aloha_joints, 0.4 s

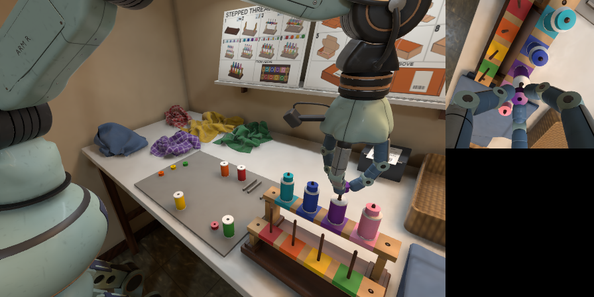R joints 58 46 61 7 69 -61, 332 -540 992, 0 0 -100, 100 1 0, 15, tips 0 -15 146, 13 7 146, -14 8 146. Torso joints 274. Base. Camera -17 -615 1228, 62 64 -46, 69 -72 -8
[1.012, 0.796, 1.067, 0.124, 1.203, -1.059, 0.10, 0.000, -0.015, 0.146, 0.013, 0.007, 0.146, -0.014, 0.008, 0.146, 0.274, 0.000, 0.000, 0.000]

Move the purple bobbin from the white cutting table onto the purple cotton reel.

[1.009, 0.792, 1.100, 0.132, 1.167, -1.062, 0.00, 0.000, -0.008, 0.142, 0.003, 0.001, 0.140, -0.003, 0.003, 0.140, 0.274, 0.000, 0.000, 0.000]
